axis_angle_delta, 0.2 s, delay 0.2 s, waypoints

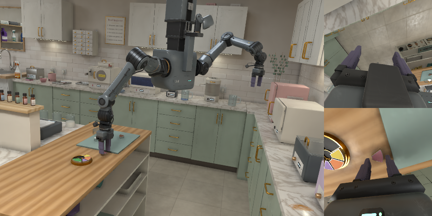R 88 -642 911, 0 0 -100, -28 96 0, 43. L 400 472 1279, 0 0 -100, 0 -100 0, 94. Base. Camera 1268 -1430 1506, -67 70 -23, 71 70 8

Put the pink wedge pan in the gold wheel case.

right position: 0.0 0.0 -0.9; rotation: -0.41 0.29 -0.86 0.6
left position: 0.0 0.0 -0.1
base: 0.0 0.0 0.0
